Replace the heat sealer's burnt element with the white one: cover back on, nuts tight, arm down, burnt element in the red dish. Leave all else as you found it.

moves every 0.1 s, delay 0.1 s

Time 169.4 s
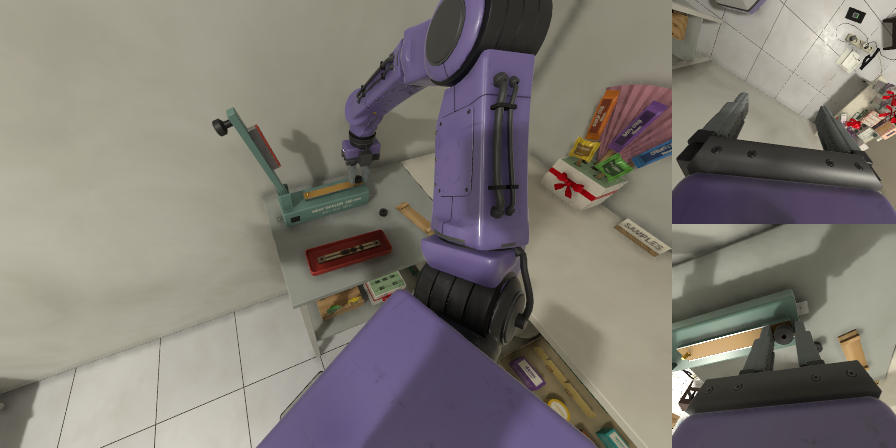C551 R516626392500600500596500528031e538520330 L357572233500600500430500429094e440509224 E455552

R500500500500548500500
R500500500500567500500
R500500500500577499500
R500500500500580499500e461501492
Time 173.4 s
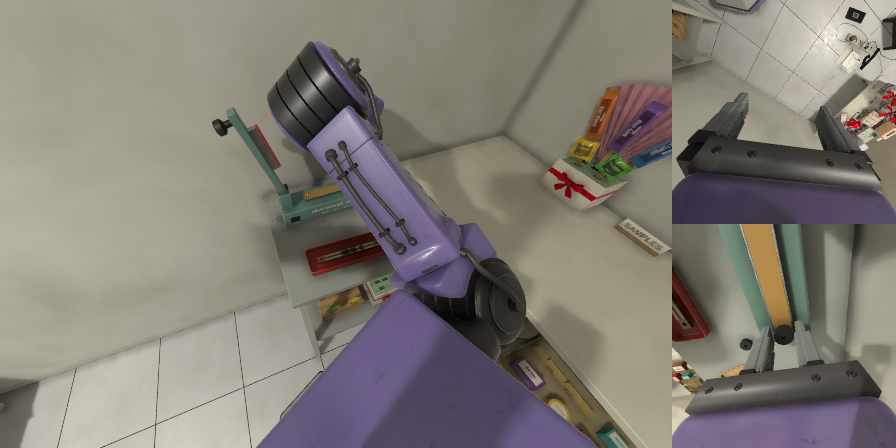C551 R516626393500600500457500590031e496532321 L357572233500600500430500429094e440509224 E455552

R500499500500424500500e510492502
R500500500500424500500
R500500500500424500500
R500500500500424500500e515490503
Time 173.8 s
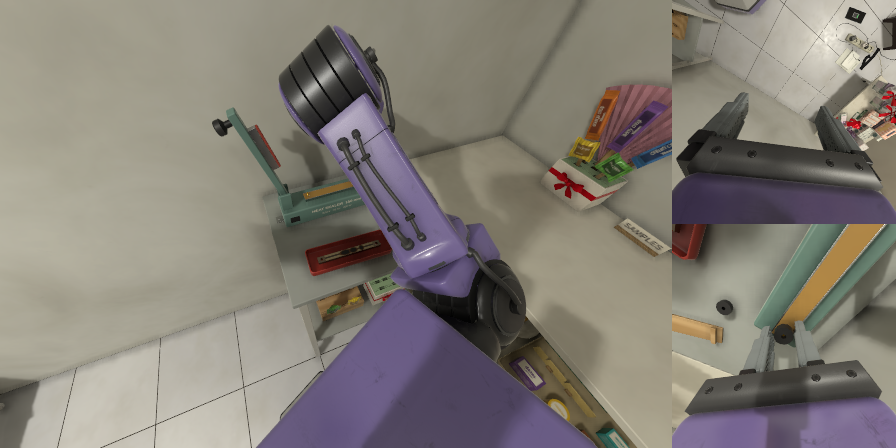C551 R516626393500600500405500530031e499529322 L357573233500600500430500429094e440509224 E455552

R500500500500424500500
R500500500500424500500
R500500500500424500500e519490504
R500499500500424500500
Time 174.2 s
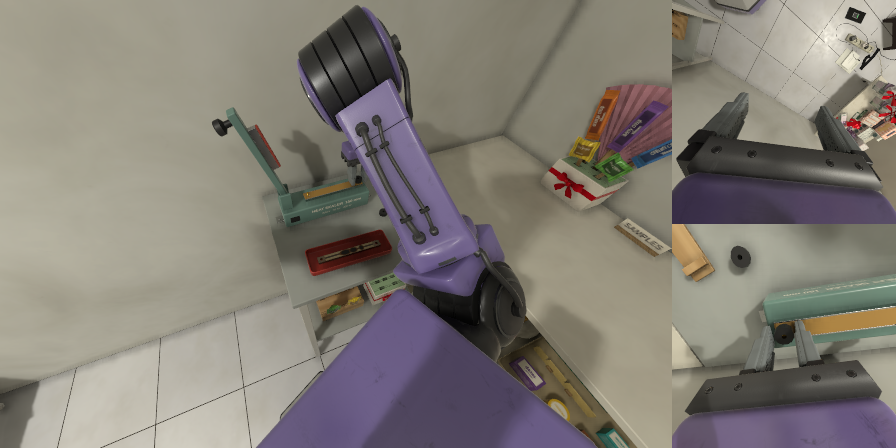C551 R516626393500600500413500451031e505526323 L357572233500600500430500429094e440509224 E455552

R500500500500428500500
R500499500500447500500
R500500500500469500500
hold
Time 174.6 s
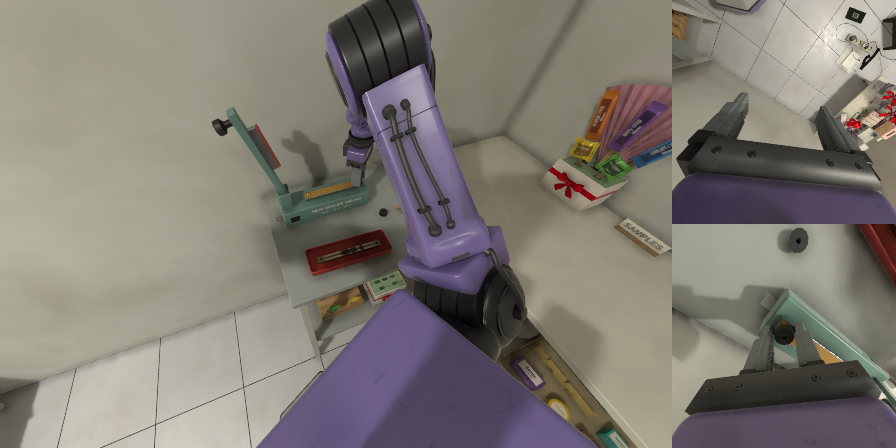C551 R516626393500600500471500404031e511523324 L357572233500600500430500429094e440509224 E455552

hold
hold
hold
R500499500500523500485e489504498
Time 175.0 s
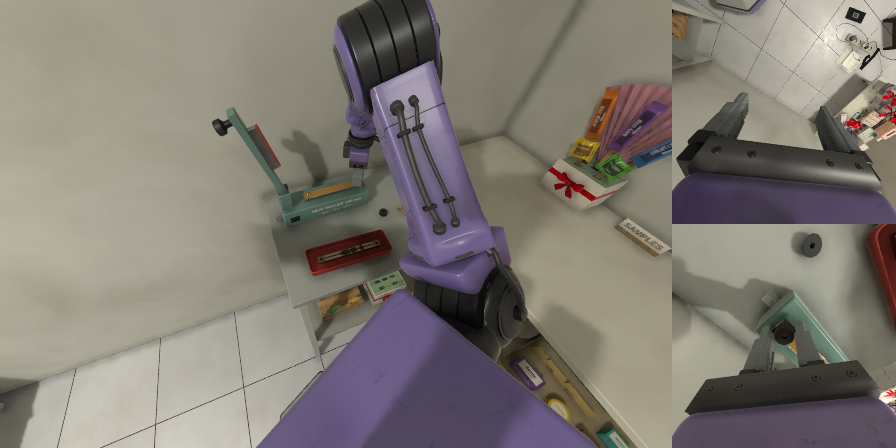C551 R516626393500600500483500402031e513522324 L357572233500600500430500429094e440509224 E455552

R500499500500546500500
R500500500500565500500
R500500500500573500500e477511495
R500500500500575500500
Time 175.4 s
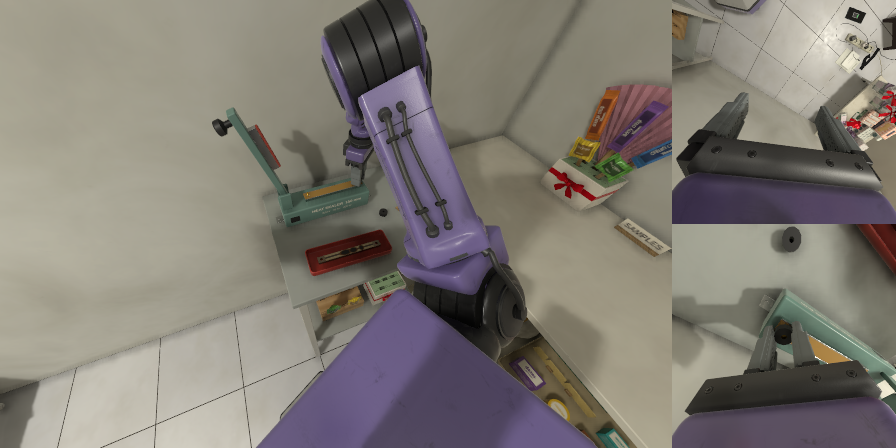C551 R516626392500600500449500414024e509524324 L357572233500600500430500429094e440509224 E455552

R500500500500576500500
R500500500500576499500e481512496
R500500500500576500500
R500500500500576500500e483512497
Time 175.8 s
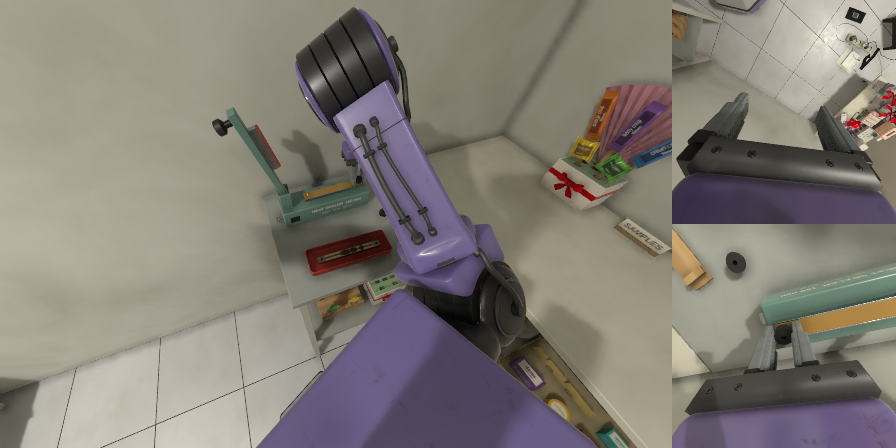C551 R516626392500600500402500478024e503527322 L357572233500600500430500429094e440509224 E455552

R500500500500576500500
R500500500500576500500
R500500500500576500500e487511498
R500500500500577500500
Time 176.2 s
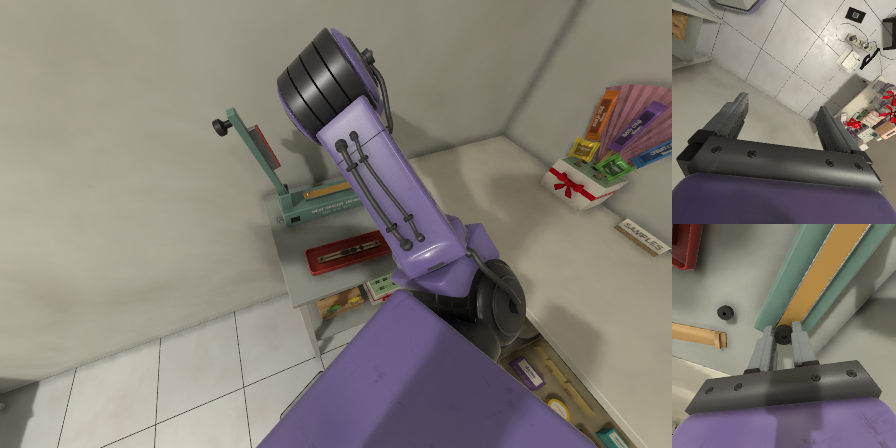C551 R516626392500600500418500557024e498531321 L357573233500600500430500429094e440509224 E455552

R500500500500577500500
R500500500500578500500e490510498
R500500500500574500500
R500500500500555500500
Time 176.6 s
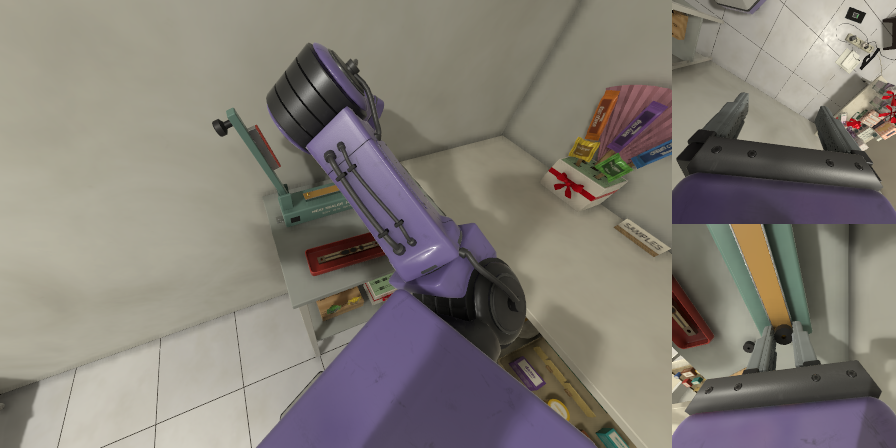C551 R516626392500600500485500599026e495533321 L357573233500600500430500429094e440509224 E455552

R500500500500533500500
hold
hold
hold
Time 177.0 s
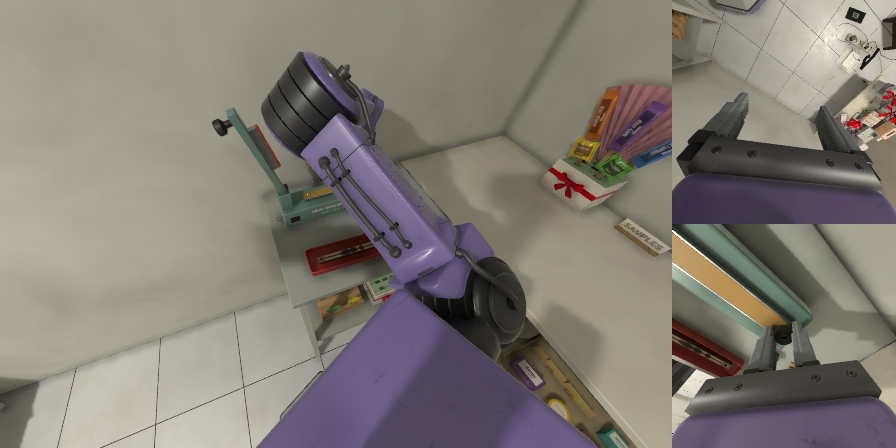C551 R516626392500600500531500595025e493535321 L357572233500600500430500429094e440509224 E455552

hold
R500500500500523500500
R500500500500541500500e495506499
R500500500500541500500
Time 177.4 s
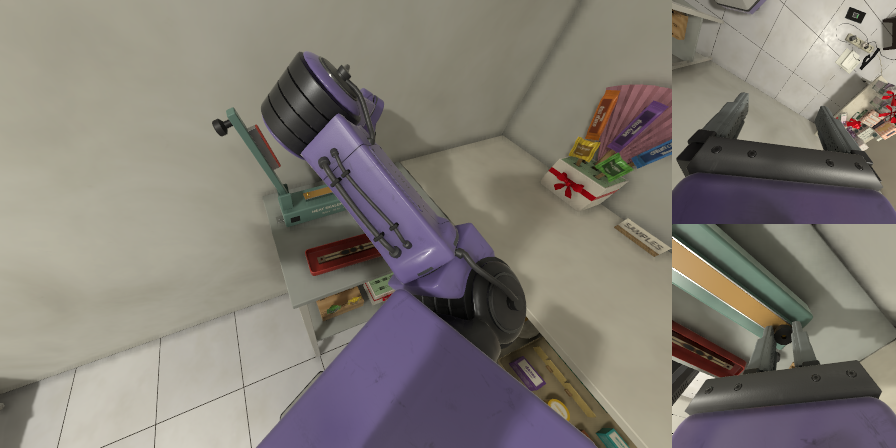C551 R516626392500600500536500593025e493535321 L357572233500600500430500429094e440509224 E455552

R500500500500527500500
R500500500
hold
hold
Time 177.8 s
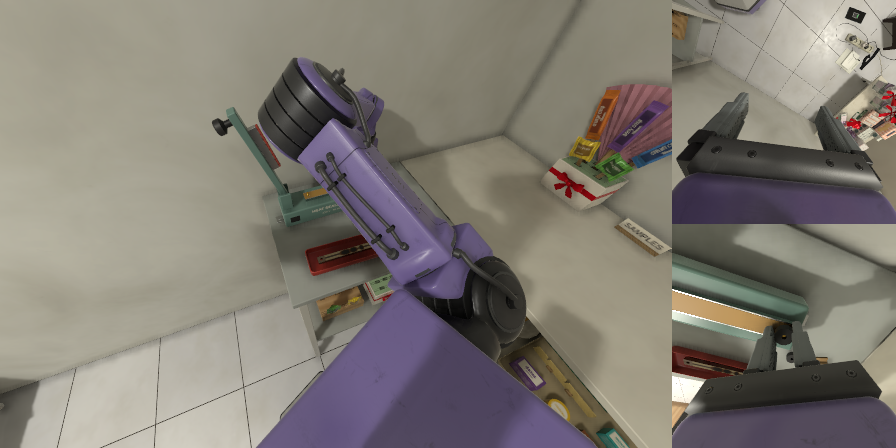C551 R516626393500600500566500575025e492536320 L357572233500600500430500429094e440509224 E455552

hold
R500499500500501500521
R500497500
R500487500
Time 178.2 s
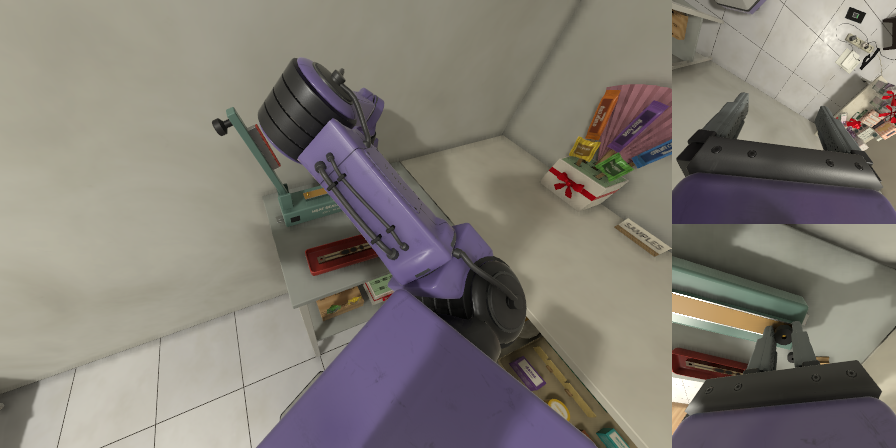C551 R516626393500600500567500575036e492536320 L357572233500600500430500429094e440509224 E455552

R501478499500496500500
R506476495500477500500
R513480489500454500500e506483490
R520487483500436500500e507482490
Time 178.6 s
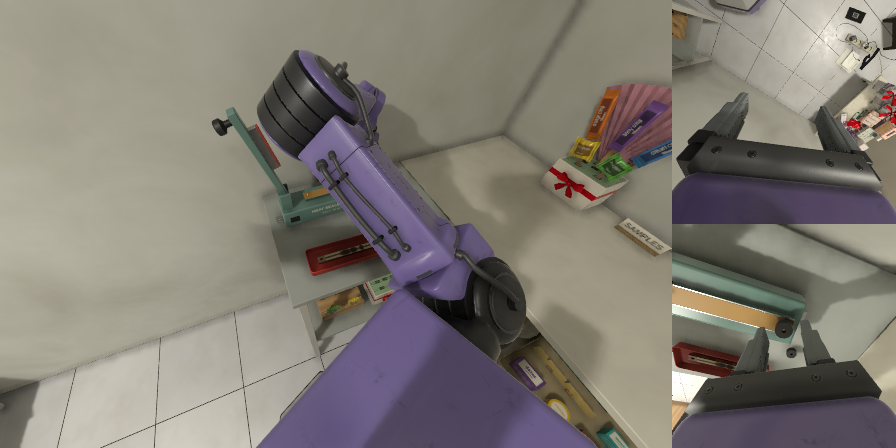C551 R517621392500600500562500578046e493533319 L357572233500600500430500429094e440509224 E455552

R525493479500427500500e509482490
R528497476500423500500e512481491
R529500474500422499500e514480492
R528502475500422499500e516480493
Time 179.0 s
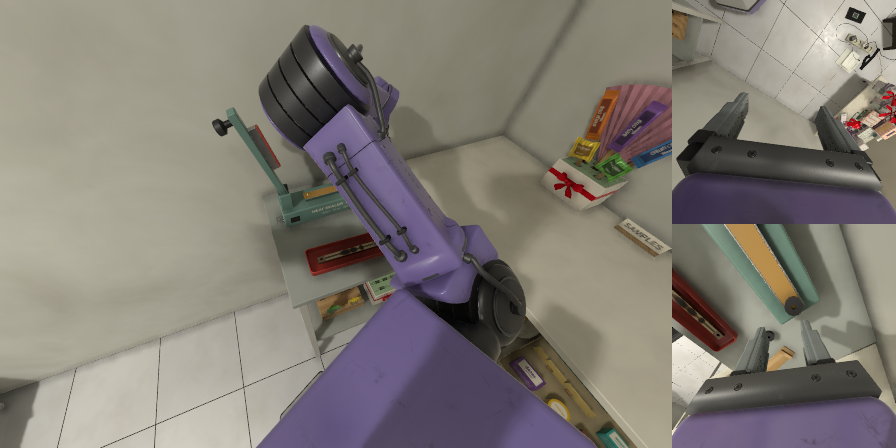C551 R524618386499600500495500600046e496528316 L357572233500600500430500429094e440509224 E455552

R526505476500422499500e518481495
R523509479499421500500e520484498
R519514483499421500500e522486502
R515519487499421500500e523488506
